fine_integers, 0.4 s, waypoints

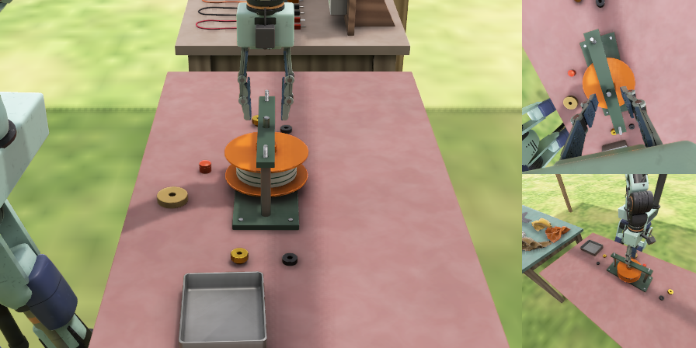R 468 253 168, 0 -1 -100, 100 6 0, 53. Base. Camera 570 -1074 805, -7 86 -50, 100 8 -1
46764,25328,16767,21533,22760,-88,5283,0,0,0

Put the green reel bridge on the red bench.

46754,25227,14078,21537,22787,-30,5284,-10,-5,0
